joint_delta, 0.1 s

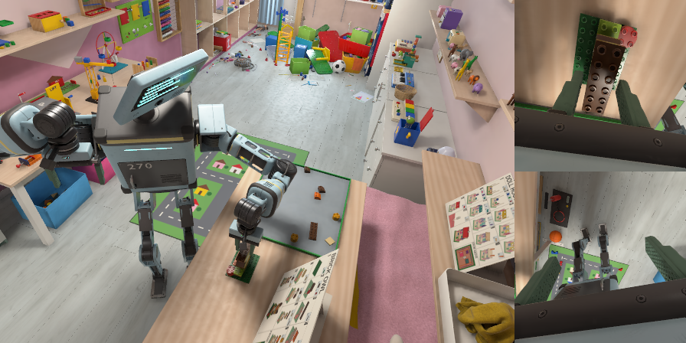R joints 141 34 -77 97 -58 115 -108, 400 -164 425, 0 0 -100, 0 -100 0, 110. L joints 82 55 -57 105 77 -103 13, 477 327 108, -1 0 -100, -51 -86 0, 44. Torso joints 458. Base. Camera 1150 167 1081, -73 19 -65, 19 98 8

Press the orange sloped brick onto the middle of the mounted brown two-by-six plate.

R499500499500499499499500 L503498500496503496498500 B500500500
